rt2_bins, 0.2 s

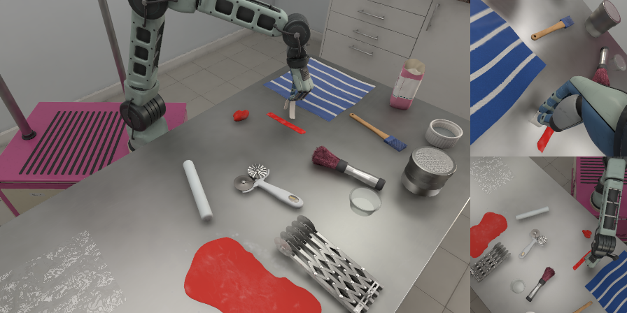R 815 -192 72, -28 28 -92, 65 -64 -40, 0, tips 13 31 104, 18 42 105, 4 40 106, -11 38 102, -23 40 91. Camera 626 -1106 697, -1 71 -71, 100 1 0

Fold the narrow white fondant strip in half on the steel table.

0 126 130 136 148 148 129 255 128 128 128 128 128 128 128 128 128 128 128 128 128 128 128
